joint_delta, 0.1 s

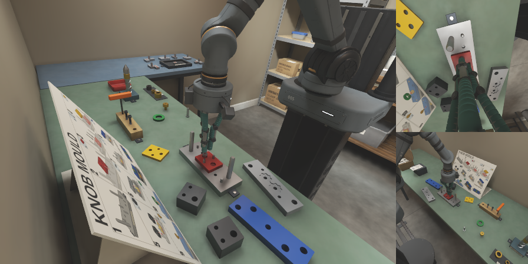R joints -26 49 31 118 -9 37 28, 505 -54 893, 0 0 -100, -87 -49 0, 8. Torso joints 762. Base. Camera 833 315 1266, -52 -66 -55, -81 58 7

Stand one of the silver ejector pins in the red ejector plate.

R500502506502503490500492
